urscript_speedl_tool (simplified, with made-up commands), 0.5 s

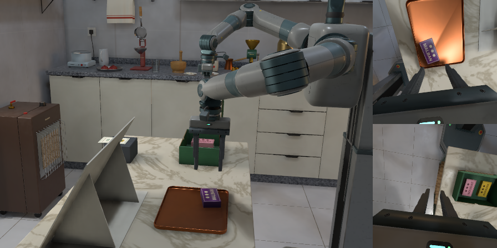R 105 393 1841, 0 100 0, -11 0 -99, 35. L 82 491 1208, 0 100 1, -99 0 13, 68. Base. Camera 595, 1 28 96, 100 -2 0

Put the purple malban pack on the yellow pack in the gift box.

right: speedl(in_tool([0.000, 0.001, 0.000, 0.00, 0.00, 0.00]), a=5)
right: rq_move(186)
left: speedl(in_tool([0.067, -0.008, 0.028, -0.01, 0.00, -0.24]), a=5)
left: rq_move(119)
set_base([0.000, 0.000, 0.000])
